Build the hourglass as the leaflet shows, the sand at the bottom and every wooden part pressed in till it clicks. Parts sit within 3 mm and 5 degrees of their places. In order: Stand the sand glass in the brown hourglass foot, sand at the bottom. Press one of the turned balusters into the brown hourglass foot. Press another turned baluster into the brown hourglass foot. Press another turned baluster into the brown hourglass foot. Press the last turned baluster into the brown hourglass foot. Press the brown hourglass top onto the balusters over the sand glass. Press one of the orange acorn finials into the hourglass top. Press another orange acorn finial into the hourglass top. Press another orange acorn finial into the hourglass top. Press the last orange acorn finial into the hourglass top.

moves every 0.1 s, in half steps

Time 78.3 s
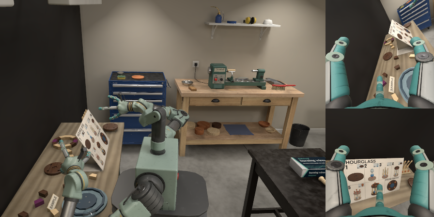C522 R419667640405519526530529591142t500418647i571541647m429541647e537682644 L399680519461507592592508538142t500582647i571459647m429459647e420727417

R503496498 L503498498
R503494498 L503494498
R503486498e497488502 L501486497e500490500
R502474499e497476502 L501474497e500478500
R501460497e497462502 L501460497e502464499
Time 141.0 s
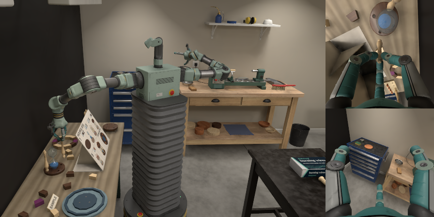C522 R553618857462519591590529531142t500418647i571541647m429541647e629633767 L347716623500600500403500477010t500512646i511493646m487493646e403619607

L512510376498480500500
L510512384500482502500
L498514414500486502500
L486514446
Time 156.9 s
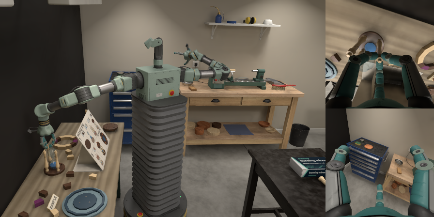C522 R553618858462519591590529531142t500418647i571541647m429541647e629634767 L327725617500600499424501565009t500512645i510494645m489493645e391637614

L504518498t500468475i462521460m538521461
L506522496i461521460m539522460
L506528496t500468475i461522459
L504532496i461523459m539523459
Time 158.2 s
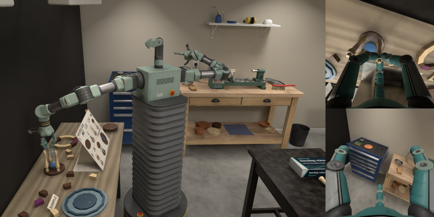C522 R553618858462519591590529531142t500418647i571541647m429541647e628634767 L327726617500600500424500565008t500511644i510493644m489494644e391638614

hold
hold
hold
hold
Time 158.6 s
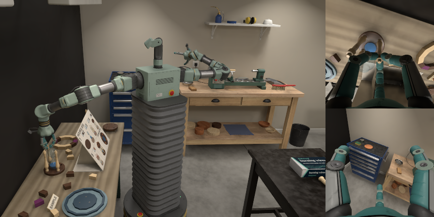C522 R553618857463519591590529531142t500418647i571541647m429541647e629634767 L327726616500600500424500565008t500511644i510493644m489494644e391637614

hold
Lt500482489i477514483m524513483
L502498500t500501500i499500500m501500500
Lt500501500i501499500m499500500
L504496500t500502500i502499500m498499500
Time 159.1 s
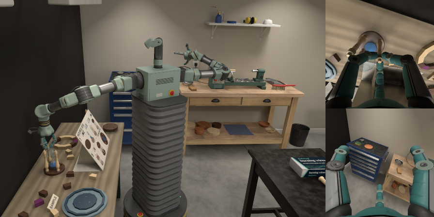C522 R553618858462519591590529531142t500418647i571541647m429541647e629634767 L327726616500600500424500565013t500514645i512493645m487493645e391637614

L502482500t500502499i502498499m498499499
L502466504500502500500t500508500i508495500m493496500e512490492
L498450526504506506500t500520501i517490501m485491501e518490484
L496446554508514512500t500519502m485491502
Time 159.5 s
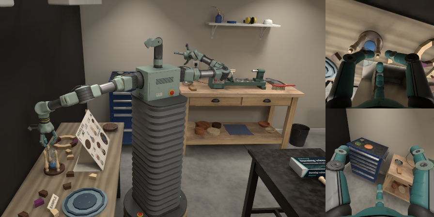C522 R553618857462519591590529531142t500418647i571541647m429541647e629633767 L327720619498600502426498567036t500527645i522486645m478488645e393636613

L492452586512520520500i512494502m488493502
L490460606514524526500t500505501m494496501
L488466618514528528500e522508486
L488470622514528528500
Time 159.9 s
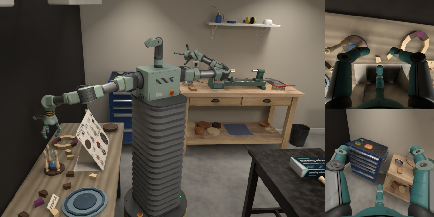C522 R553618857463519591590529531142t500418647i571541647m429541647e629633767 L325714635486599509436484576054t500535646i530482647m470483647e397635609

L492474624512530526500
L496480624510532524500
L502488624508534522500e484512512
L506496624506536518500e476512518
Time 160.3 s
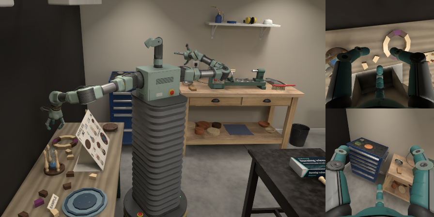C522 R553618858463519591590529531142t500418647i571541647m429541647e629633767 L323710661473594520459470586055t500536647i531482647m469482647e396636610

L512506624504536516500e466510526
L518512622500538512500e458504534
L524520620498540510500e452504542
L526524620498542506500e446502550
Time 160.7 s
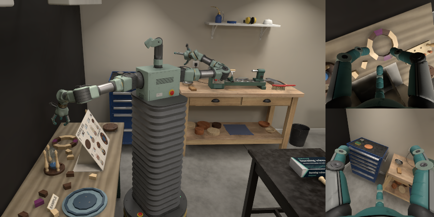C522 R553618858463519591590529531142t500418647i571541647m429541647e629634767 L326713683471592527483467593055t500536647i531482647m469482647e389638616

L528526618496540504500e440500560
L528524618494540504500
L530520618492538502500
L530516620490536500500
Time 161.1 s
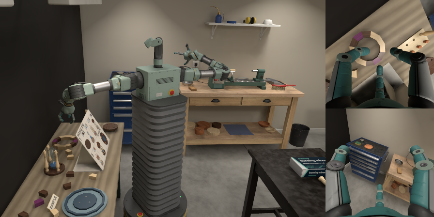C522 R553618858463519591590529531142t500418647i571541647m429541647e629633767 L331718705477593529507471596055t500536647i531482647m469482647e378637628

L530510622488532498500
L530506622486530498500
L530502622484530496500
L530498622482528494500
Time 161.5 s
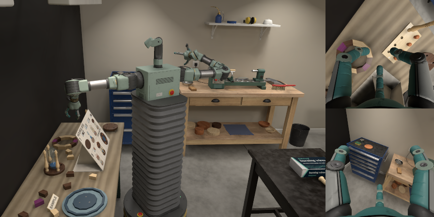C522 R553618858463519591590529531142t500418647i571541647m429541647e629633767 L337719727484596524525480595055t500536647i531482647m469482647e366637647

L530492624480526494500e452486644
L528488624478524492500
L528484624476524492500
L528486622476522490500
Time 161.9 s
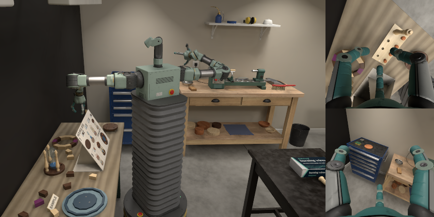C522 R553618858463519591590529531142t500418647i571541647m429541647e629633766 L342718750492599512539492592055t500536647i531482647m469482647e359634674

L528486618478522488500
L526488610480520488500
L520496584486516492500
L514506554492510496500
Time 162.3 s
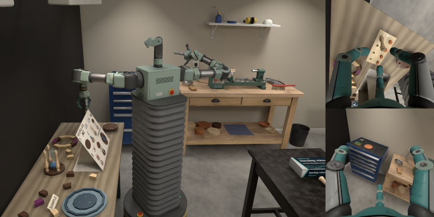C522 R553618858463519591590530531142t500418647i571541647m429541647e629633766 L346717768499600501549500587055t500536647i531482647m469482647e360633701

L506508522496506498500
hold
hold
hold
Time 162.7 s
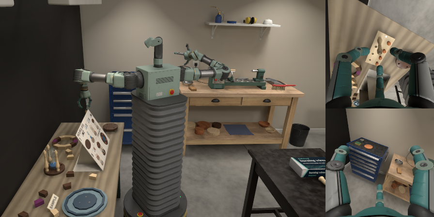C522 R553618858463519591590529531142t500418647i571541647m429541647e629633766 L347718770500600500551500586055t500536647i531482647m469482647e361634705

L500498498
hold
hold
L500514500t500492500i492504500m507504500
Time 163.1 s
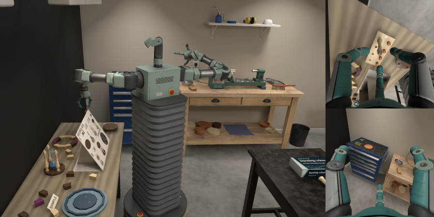C522 R553618858462519591590530531142t500418647i571541647m429541647e629633766 L347718770500600500551500586055t500535647i530482647m469482647e361634705

L500528500t500488500i489506500m511506500
L500540500t500488500i489506500
L500536500t500488500i489507500m511506500
L500526498t500488500i489506500m511506500
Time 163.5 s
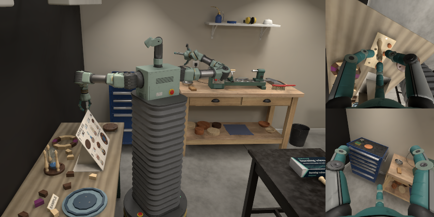C522 R553618858462519591590529531142t500418647i571541647m429541647e629633766 L346725771500600500551500586026t500521647i518490647m481489647e361638707

Lt500490496i487508494m513507494
Lt500498500i497502499m503502499
Lt500494497i491505495m509505495
Lt500483492i479511487m520512488
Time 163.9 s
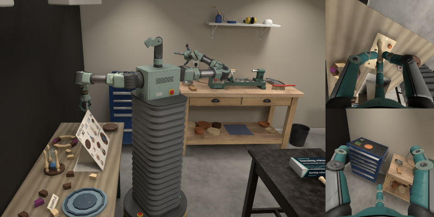C522 R553618858462519591590529531142t500418647i571541647m429541647e629633766 L346726770500600500551500586012t500514645i512494645m488493645e361639707

Lt500472482i466519472m533519473
Lt500470479i464520467m535520468
Lt500472481i467519471m533519471
Lt500474483i469518474m531518474
Lt500475484i471517475m530518475
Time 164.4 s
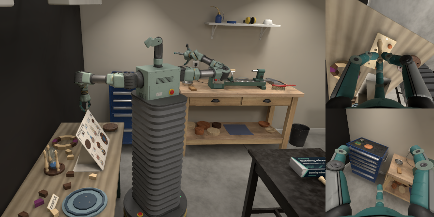C522 R553618858462519591590529531142t500418647i571541647m429541647e629633766 L346726770500600500550500586009t500513645i510494645m489493645e361639707

Lt500476485i471517476m529517476
Lt500477485i472517477m529517477
Lm528517478
Lt500477486i473516478
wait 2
L502480494
L502464484i473516479m527516479
L502456452
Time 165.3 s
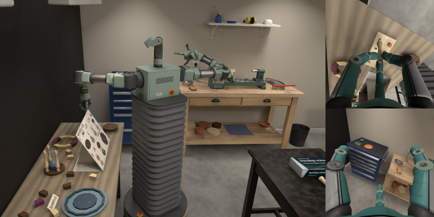C522 R553618858462519591590529531142t500418647i571541647m429541647e629633766 L347722769500600500551500586009t500513645i510494645m489493645e361637706

L504464414500502500500
L504472384500504500500
L504474374
L504478370500504498500
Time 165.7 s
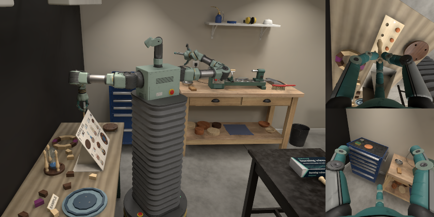C522 R553618858462519591590529531142t500418647i571541647m429541647e629633766 L347717750499600500552500585009t500513645i510494645m489493645e358633687

L504480370500504498500
L504482372500506498500
L504482372t500478487i474516480m526516480
L502484370498504500500
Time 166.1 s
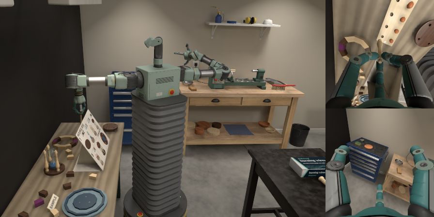C522 R553618858462519591590529531142t500418647i571541647m429541647e629633766 L347714726500600501555499584009t500513645i510494645m489493645e361632664

L500484370498504500500
L500486370498504500500
L500486370500504500500i474515480
L500488370500504500500e566534388
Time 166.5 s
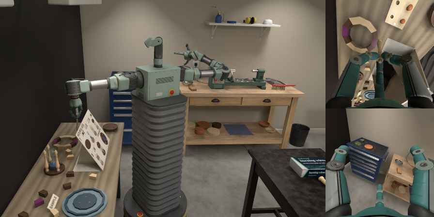C522 R553618858462519591590529531142t500418647i571541647m429541647e629633766 L347712703500600501557500582009t500513645i510494645m489493645e369635641

L500488372500504500500i475515481m525516481e570538396
L500492372498506500500e574538404
L500490372e576532414
L498494370498504500500e576520422
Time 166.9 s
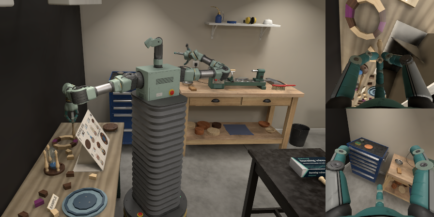C522 R553618858462519591590529531142t500418647i571541647m429541647e629633767 L347711680500600500559500581009t500513645i510494645m489493645e382642623

L498496370500504500500e576512430
L498502370498504500500e574508438
L498502370498504500500e568504448
L496508372498504500500e566504454
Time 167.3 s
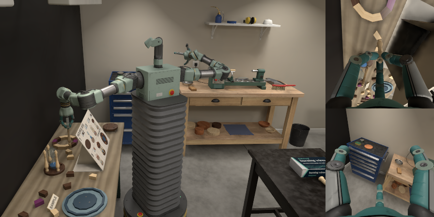C522 R553618858462519591590529531142t500418647i571541647m429541647e629633767 L346711656500600500561500579009t500513645i510494645m489493645e396644611

L496514372500506500500
L496520374
L496524374500504500500
L494526378498504500500e540506480
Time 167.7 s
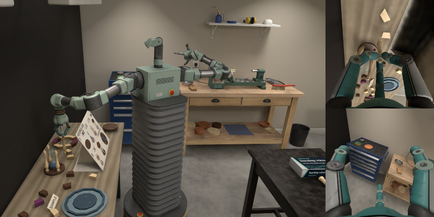C522 R553618857462519591590529531142t500418647i571541647m429541647e629633767 L345715634500600501563499577009t500513645i510494645m489493645e406643604

L496524388498504500500
L498522412
L500518438
L502510466
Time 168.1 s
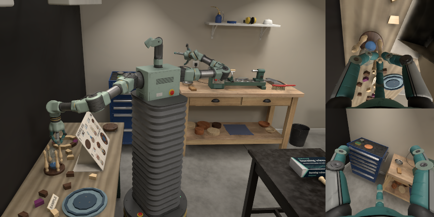C522 R553618857462519591590529531142t500418647i571541647m429541647e629633767 L344719619500600500565500576009t500513645i510494645m489493645e410645602

hold
hold
hold
hold
hold
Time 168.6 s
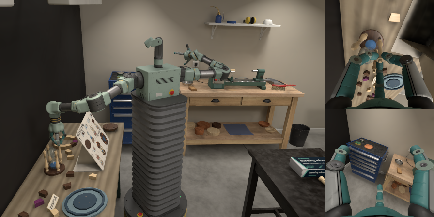C522 R553618857462519591590529531142t500418647i571541647m429541647e629633767 L344720617500600500564500576009t500513645i510494645m489493645e411645602

L500498502
hold
hold
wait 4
L498506504
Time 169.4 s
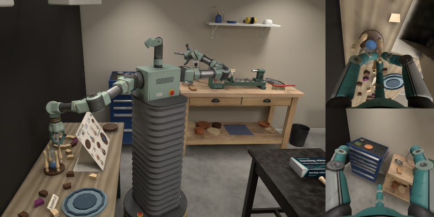C522 R553618857462519591590529531142t500418647i571541647m429541647e629633767 L344720618500600500564500576009t500513645i510494645m489493645e411645602

L496514506
L496518506t499478486i476515481
L500516504
L502514500
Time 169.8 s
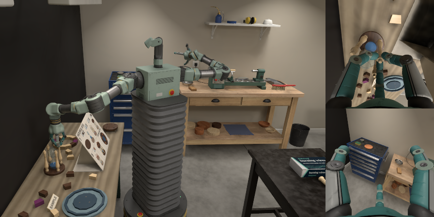C522 R553618857462519591590529531142t500418647i571541647m429541647e629633767 L344723619500600500565500576009t500513645i510494645m489493645e409646603

L502512500
hold
hold
hold
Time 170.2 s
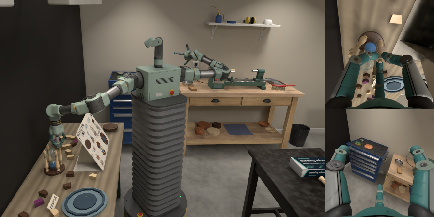C522 R553618857462519591590529531142t500418647i571541647m429541647e629633767 L344725619500600500564500576009t500513645i510494645m489493645e409647603

L500506500t499473482i471518475m530519475
L500512498t499467474i464522463m537523463e502516502
L500518498t499466473i463523462m537524462
L502522498t499466473
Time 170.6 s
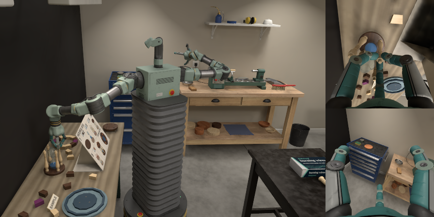C522 R553618858462519591590529531142t500418647i571541647m429541647e629633767 L343726619500600500564500576008t500512644i510494645m489493644e409649604

L502526498t499466473i462523460m538524460
L500530498t500467474i461523457m540523458
L498532498
hold
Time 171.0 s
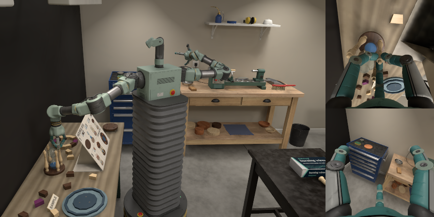C522 R555618858462519591590530531142t500418647i571541647m429541647e629633767 L344727618499600500564501576008t500511643i509493644m489492644e409649604

hold
hold
L500518496
L500506498
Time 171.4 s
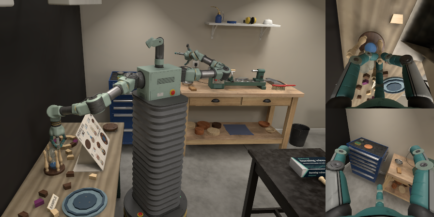C522 R555618858462519591590530531142t500418647i571541647m429541647e629633767 L344726618499600500564501576008t500511643i509493644m489492644e409649604

L498500498
L498494498
hold
hold
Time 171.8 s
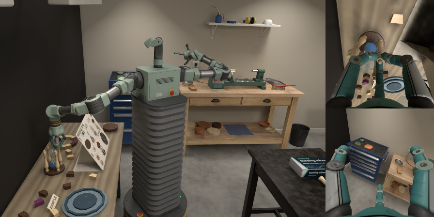C522 R553618857463519591590529531142t500418647i571541647m429541647e629633767 L343726618500600500564500576008t500512644i509494644m489493644e409648604

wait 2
L502496500
Lt500482489i477514483m524514483
L502498500t500501500i499500500m501500500
Lt500501500i501499500m499499500
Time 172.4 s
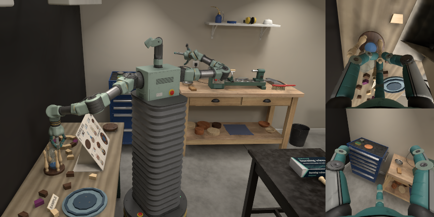C522 R553618857462519591590529531142t500418647i571541647m429541647e629633767 L343726618500600500564500576011t500514645i510493645m488492645e409648603

Lt500502500i502499500m498499500
L502490500t500502499i502499499m498498499
L500474500t500509500i509495500m493496500
L498454512500502504500t500519502i519489501m484491501e506482494
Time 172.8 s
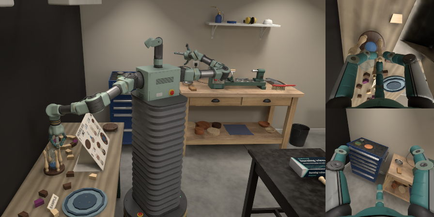C522 R553618857462519591590529531142t500418647i571541647m429541647e629633767 L343724618500600500565500576022t500520644i515490645m483490645e409647603

L492438536498502510500t500526502i524487501m478488501e508484494
L486432564496504518500t500529501i526486501m475486501e510490494
L478430588496504526500t500529501i525486501m475486501
L474436600496504530500t500528500i525486500m475486500
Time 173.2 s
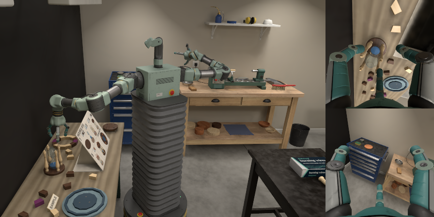C522 R553618857463519591590529531142t500418647i571541647m429541647e629633767 L340712630488599498566510575090t500555647i545474647m455474647e410644602

L472438608494504530500t500527500i525485500m475486500e478494510
L476444610496506528500t500521500i522487499m477487499e466496518
L480452616498506524500e456498524
L486464620500506522500t500508499e448496530
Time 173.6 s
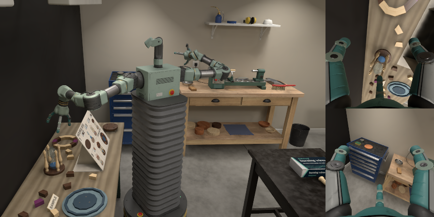C522 R553618858462519591590529531142t500418647i571541647m429541647e629633767 L335702650471596496565523572142t500580647i570459646m429459646e405643605

L492476624502506518500t500503500i502499500e440500538
L498488624504506514500e436500544
L502494624504508510500e432498550
L506502624506508506500e430496556
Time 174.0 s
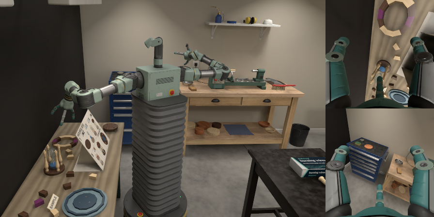C522 R553618858463519591590529531142t500418647i571541647m429541647e629633767 L334700673463593498566527570142t500582647i571459646m429459646e394643612

L510508624508508504500
L512514622510506502500
L516520622510508502500
L518524620510508500500
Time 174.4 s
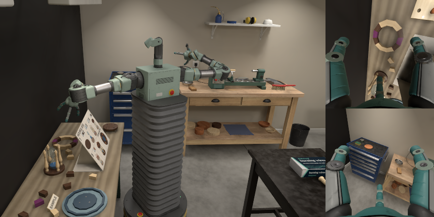C522 R553618858463519591590529531142t500418647i571541647m429541647e629633767 L336703693462592504568525569142t500582647i571459646m429459646e381640624

L522526618510508498500
L528528616510506496500
L532532614508506496500
L538536612506508494500
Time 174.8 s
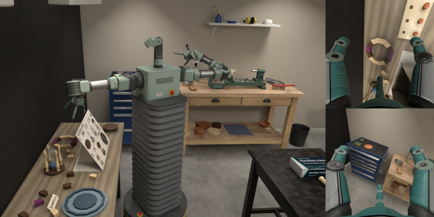C522 R553618858463519591590529531142t500418647i571541647m429541647e629633767 L341709717464593511572520567142t500582647i571459646m429459646e369636641

L546540608506508494500
L554542602504506492500e456490614
L562544596502506490500e464496614
L570548588500506488500e472500616
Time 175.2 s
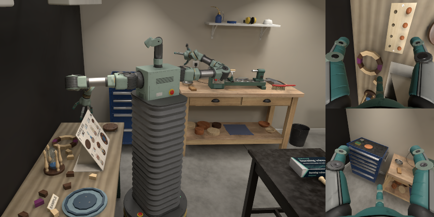C522 R553618858463519591590529531142t500418647i571541647m429541647e629633766 L349716734468594514575516565142t500582647i571459646m429459646e361634661

L578554580498506486500
L586554570496506484500
L592556560494506482500
L596558550492504482500
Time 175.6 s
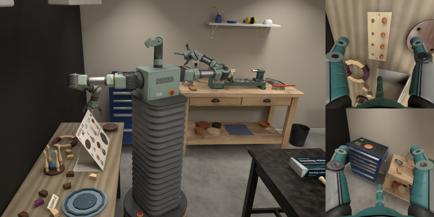C522 R553618858463519591590529531142t500418647i571541647m429541647e629633766 L364727748478597512578510561142t500582647i571459646m429459646e358637681

L600560542490504482500
L602558538490504482500
L602558536490504480500
L600558536490504480500
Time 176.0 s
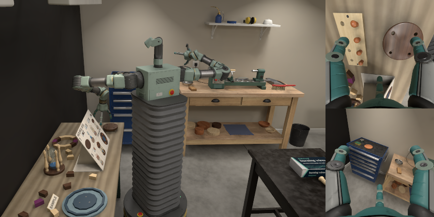C522 R553618858463519591590529531142t500418647i571541647m429541647e629633766 L385739756491599505581505559142t500582647i571459646m429459646e360645698

L596558534490504480500e526546588
L578552528492502484500e524540570
L550546516e520536546
L526532506498500496500
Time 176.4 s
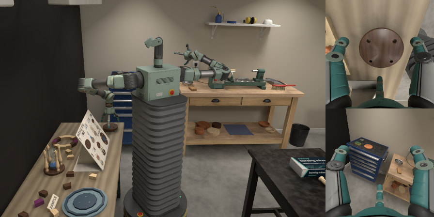C522 R554618858462519591590530531142t500418647i571541647m429541647e629633766 L398749761499600500582501558142t500582647i571459646m429459646e364652711

L508518500
hold
hold
hold
hold
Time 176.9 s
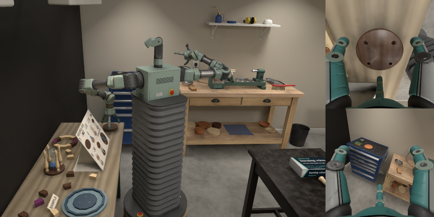C522 R554618858462519591590530531142t500418647i571541647m429541647e629633766 L399751761500600500582500558142t500582647i571459646m429459646e365654712

hold
L500496496
L500496494
hold
hold
